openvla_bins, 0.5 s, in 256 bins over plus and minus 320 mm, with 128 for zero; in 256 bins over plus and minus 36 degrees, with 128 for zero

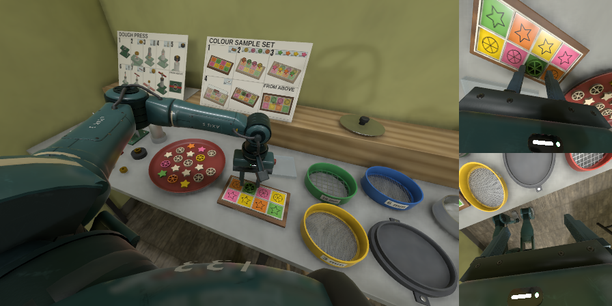R 377 174 199, 0 74 67, 87 33 -37, 110. L 66 96 543, -1 74 67, -99 -8 8, 40. Base. Head 30 42. Camera 483, 0 -74 -67

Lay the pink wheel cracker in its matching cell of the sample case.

128 128 128 128 128 128 255 80 112 138 129 72 79 94 128 128 128 128 128
